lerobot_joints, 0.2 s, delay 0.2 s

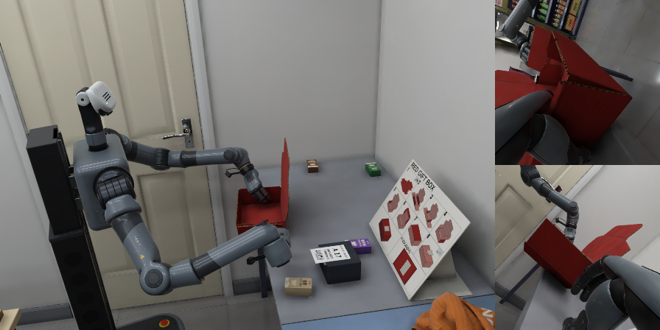R joints 7 46 16 92 103 -83 -71, 539 -367 853, 27 38 -88, 32 83 46, 34, tips 16 22 123, 26 72 125, 6 72 124, -15 72 121. L joints 42 34 -38 87 79 -58 -81, 650 43 802, 50 -17 -85, 29 96 -2, 5, tips 16 -28 124, 24 -49 124, 6 -50 125, -13 -54 121. Torso joints 581. Base. Camera 75 -1518 1770, 28 86 -43, 93 -35 -8
{"right_j1.pos": 7.4, "right_j2.pos": 45.8, "right_j3.pos": 16.0, "right_j4.pos": 92.1, "right_j5.pos": 103.2, "right_j6.pos": -82.5, "right_j7.pos": -70.5, "right_grip.pos": 35, "right_thumb_x.pos": 16.5, "right_thumb_y.pos": 21.6, "right_thumb_z.pos": 123.3, "right_index_x.pos": 25.8, "right_index_y.pos": 71.7, "right_index_z.pos": 124.6, "right_middle_x.pos": 5.6, "right_middle_y.pos": 71.9, "right_middle_z.pos": 124.4, "right_ring_x.pos": -14.8, "right_ring_y.pos": 71.8, "right_ring_z.pos": 121.1, "left_j1.pos": 42.0, "left_j2.pos": 34.2, "left_j3.pos": -38.5, "left_j4.pos": 87.1, "left_j5.pos": 79.2, "left_j6.pos": -58.5, "left_j7.pos": -81.3, "left_grip.pos": 5, "left_thumb_x.pos": 16.0, "left_thumb_y.pos": -28.2, "left_thumb_z.pos": 123.8, "left_index_x.pos": 23.6, "left_index_y.pos": -48.8, "left_index_z.pos": 124.4, "left_middle_x.pos": 5.6, "left_middle_y.pos": -50.4, "left_middle_z.pos": 125.0, "left_ring_x.pos": -13.2, "left_ring_y.pos": -53.8, "left_ring_z.pos": 120.6, "t1.pos": 580.7, "forward.pos": 0.0, "left.pos": 0.0, "turn_left.pos": 0.0}

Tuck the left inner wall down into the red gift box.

{"right_j1.pos": 7.3, "right_j2.pos": 45.8, "right_j3.pos": 16.0, "right_j4.pos": 92.1, "right_j5.pos": 103.1, "right_j6.pos": -82.5, "right_j7.pos": -70.6, "right_grip.pos": 36, "right_thumb_x.pos": 16.5, "right_thumb_y.pos": 21.7, "right_thumb_z.pos": 123.3, "right_index_x.pos": 25.9, "right_index_y.pos": 72.0, "right_index_z.pos": 124.4, "right_middle_x.pos": 5.6, "right_middle_y.pos": 71.5, "right_middle_z.pos": 124.1, "right_ring_x.pos": -14.9, "right_ring_y.pos": 71.9, "right_ring_z.pos": 121.2, "left_j1.pos": 53.6, "left_j2.pos": 29.5, "left_j3.pos": -41.4, "left_j4.pos": 71.7, "left_j5.pos": 85.1, "left_j6.pos": -73.2, "left_j7.pos": -79.3, "left_grip.pos": 0, "left_thumb_x.pos": 21.4, "left_thumb_y.pos": -60.0, "left_thumb_z.pos": 110.6, "left_index_x.pos": 22.7, "left_index_y.pos": -32.7, "left_index_z.pos": 116.7, "left_middle_x.pos": 5.6, "left_middle_y.pos": -37.3, "left_middle_z.pos": 117.8, "left_ring_x.pos": -13.2, "left_ring_y.pos": -50.7, "left_ring_z.pos": 119.6, "t1.pos": 580.7, "forward.pos": 0.0, "left.pos": 0.0, "turn_left.pos": 0.0}
